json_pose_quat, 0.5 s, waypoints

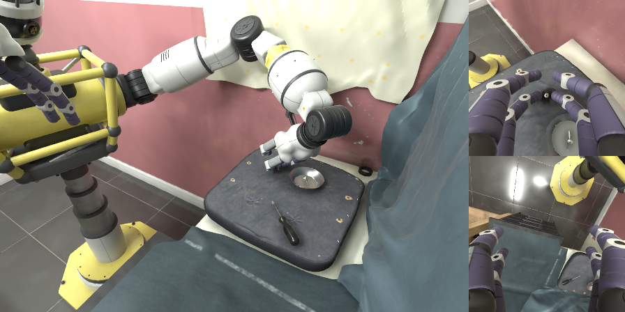R 479 -83 398, 0 0 -100, -58 81 0, 202, tips 29 -117 235, 29 116 235, -29 116 235, -29 -116 235. L 612 603 107, -61 22 -76, 34 94 0, 24, tips 29 25 234, 29 -25 235, -29 -25 235, -29 24 235. Camera 1106 -32 672, -62 53 -58, 65 76 0
{"right": {"position": [0.479, -0.083, 0.398], "rotation": [0.000, 0.306, -0.952, 0.000], "gripper": 0.202, "thumb": [0.029, -0.117, 0.235], "index": [0.029, 0.116, 0.235], "middle": [-0.029, 0.116, 0.235], "ring": [-0.029, -0.116, 0.235]}, "left": {"position": [0.612, 0.603, 0.107], "rotation": [0.342, -0.164, -0.924, -0.060], "gripper": 0.024, "thumb": [0.029, 0.025, 0.234], "index": [0.029, -0.025, 0.235], "middle": [-0.029, -0.025, 0.235], "ring": [-0.029, 0.024, 0.235]}}

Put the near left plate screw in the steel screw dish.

{"left": {"position": [0.613, 0.602, 0.103], "rotation": [0.340, -0.164, -0.924, -0.059], "gripper": 0.018, "thumb": [0.029, 0.021, 0.234], "index": [0.029, -0.019, 0.235], "middle": [-0.029, -0.019, 0.235], "ring": [-0.029, 0.018, 0.235]}}
